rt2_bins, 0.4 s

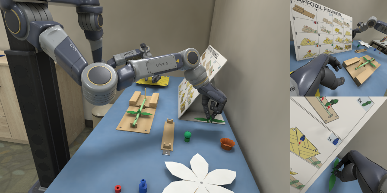R 674 -98 846, 0 -1 -100, 100 0 0, 0, tips 15 38 124, 17 54 126, 7 45 64, -10 41 57, -22 41 52. L 391 253 855, -21 -76 -62, -97 26 0, 26, tips 15 -26 125, 24 -68 125, 6 -67 125, -10 -41 66, -21 -39 60. Base. Camera 524 -747 1182, -14 91 -39, 99 17 3

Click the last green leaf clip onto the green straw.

0 60 126 142 128 128 128 254 128 128 128 128 128 128 128 129 127 128 129 127 128 129 127 128 128 128 128 128 128 188 128 128 128 128 128 128 128 128 128 128 128 128 128 128 128 128 128 128
